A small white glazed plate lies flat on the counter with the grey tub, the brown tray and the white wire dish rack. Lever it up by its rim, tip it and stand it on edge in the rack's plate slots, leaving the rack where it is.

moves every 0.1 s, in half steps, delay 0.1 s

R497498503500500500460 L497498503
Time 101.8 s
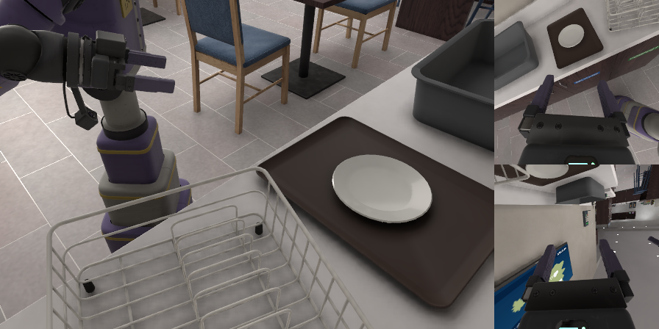C540 R469560371590531530468501595068e382571380 L491542453546554429412537470068e470556525

R510504507493498502460
R530514512485496505460
R550524517478496509466
R561530519471496511500 L499500501
R566534520468494511500
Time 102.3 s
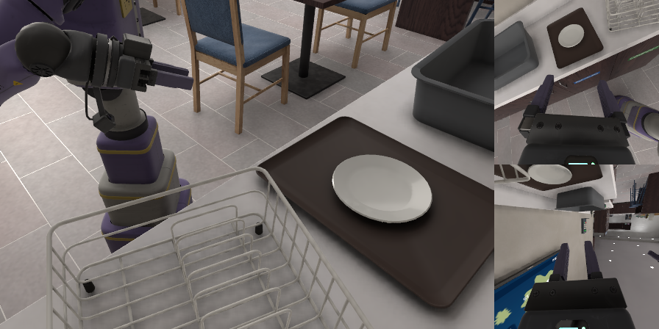C540 R478564373587540528465511593019e385568375 L491542453546554430412537470068e470556525

R567534522468492511500
R567534522466494512500
R566536520465494511500
R560534518468494511500
R553530517472494509500
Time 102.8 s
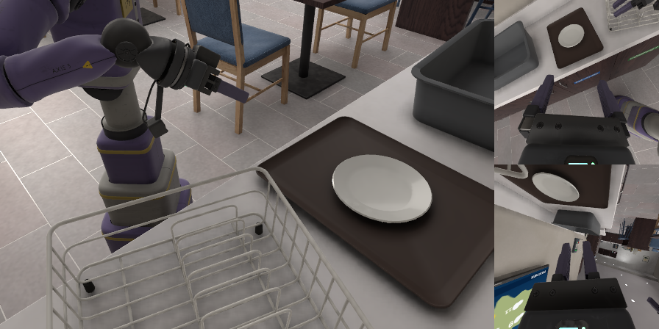C540 R497574378580557519457533584019e402558361 L491542453546554430412537470068e470556525

R549528515475494509500e579454480
R539524511478496506500e566482494
R530518506480498506500e554502501
R526516505483498506500e547516505
R527516506483498506500
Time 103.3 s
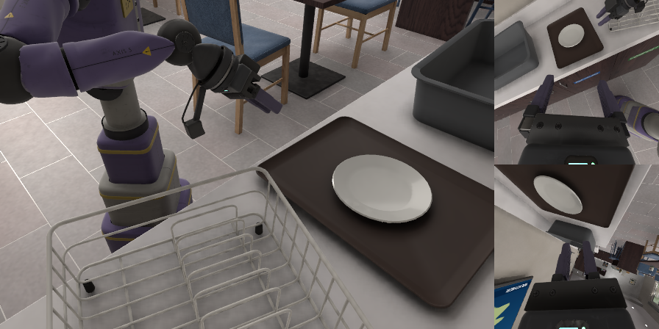C540 R509582381574566509450546573019e420550356 L491542453546554430412537470068e470556526

R537526510478496506500
R550536514472492509500
R556540517468492511500
R554544515465492511500
R550546511466492512500
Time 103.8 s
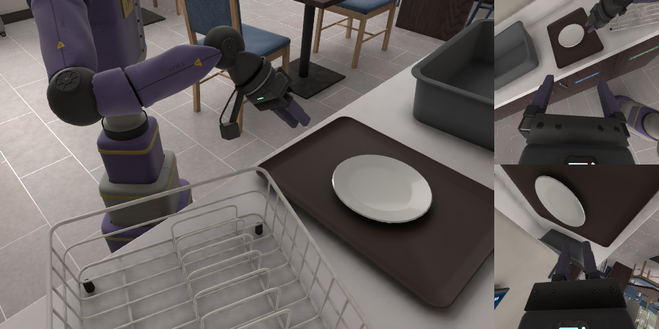C540 R522591383568573496442557558019e436564364 L491542453546554430412537470068e470556525

R544546508466494512500
R537544504469494510500
R528542502473494508500
R520540499476496508500
R513534498480496506500
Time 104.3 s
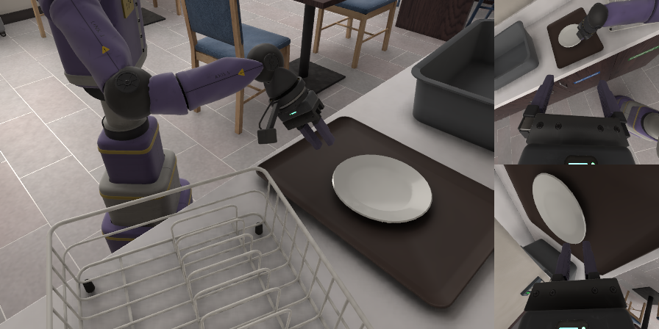C540 R534604383560577478432563537019e451570376 L491542453546554430412537470068e470556525

R506520500489498503500
hold
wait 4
R496498502
hold
hold
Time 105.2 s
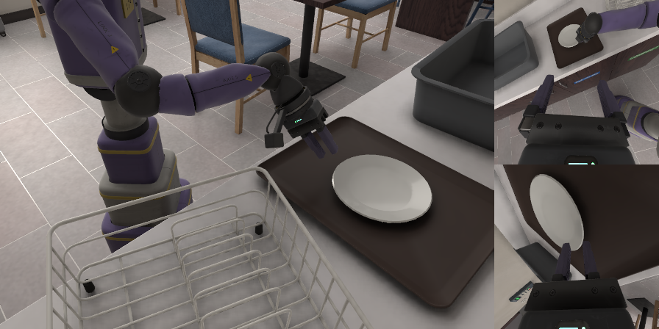C540 R535608383558577474430564532019e453571379 L491542453546554429412537470068e470556525

R506522497
R514544491
R514542491
R514528494499498499500
R515516492
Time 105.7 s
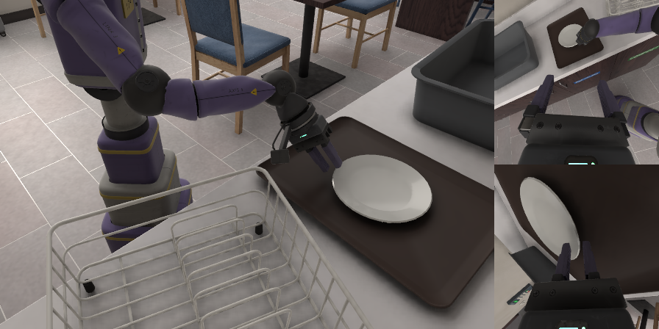C540 R539616381558577474430564532019e455573383 L491542453546554430412537470068e470556525

R515508492
R515502495
R514498494
R506498497
hold
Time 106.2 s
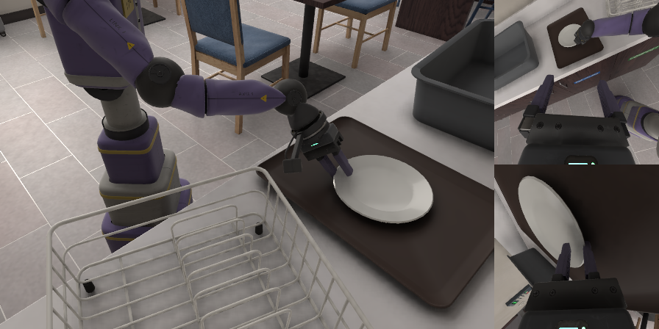C540 R544618379559576474430564531019e460571387 L491542453546554430412537470068e470556525

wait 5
R496496502
hold
hold
R496496502500500500481
hold
hold
hold
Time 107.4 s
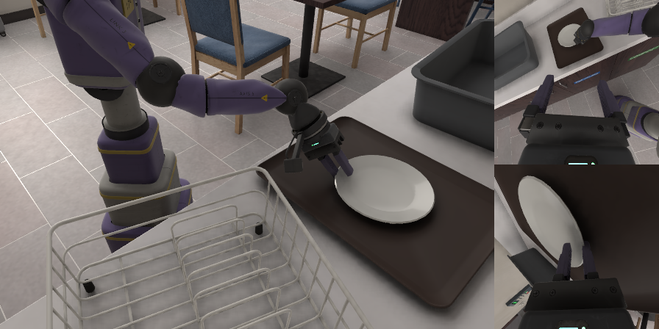C540 R544618379559577474430564531009e460571387 L491542453546554429412537470068e470556525

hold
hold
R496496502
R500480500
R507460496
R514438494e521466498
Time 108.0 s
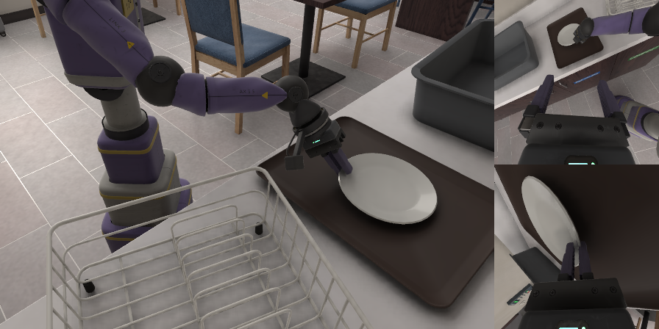C540 R544615379559576474430565531006e460571387 L491542453546554429412537470068e470556525

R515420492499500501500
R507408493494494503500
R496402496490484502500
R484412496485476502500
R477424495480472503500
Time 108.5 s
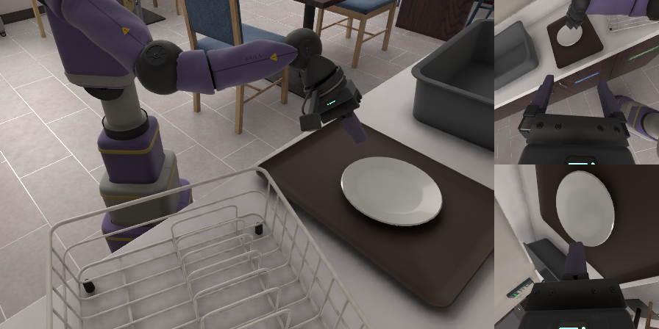C540 R547592377560576474427565522000e462562382 L491542453546554429412536470068e470556525

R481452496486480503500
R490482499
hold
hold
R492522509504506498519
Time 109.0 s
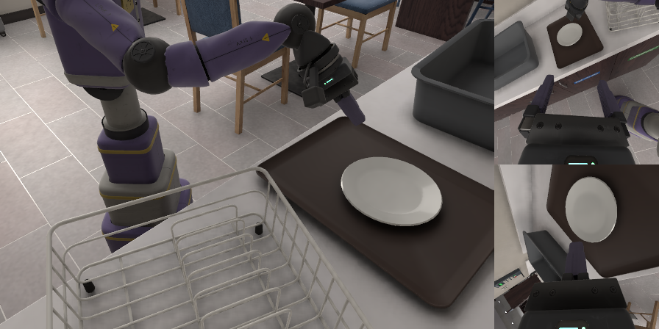C540 R544585376561575475424565508000e460559377 L491542453546554429412536470068e470556525

R485550513508512497500
R481568518511518497500
R479574519513520498500
R479574519513518498500
R484568518511516497500
